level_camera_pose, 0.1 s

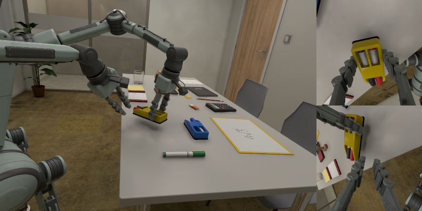R -100 252 630, 36 77 52, -47 64 -61, 20. L 22 289 695, -20 97 14, -56 1 -83, 55. Camera 352, 3 35 94, 100 -10 0
R475563407536577552453564439020 L506572424480597514444501417055

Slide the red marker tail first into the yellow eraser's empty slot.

R472564404536578552452563439044 L505576425480597515444501417046
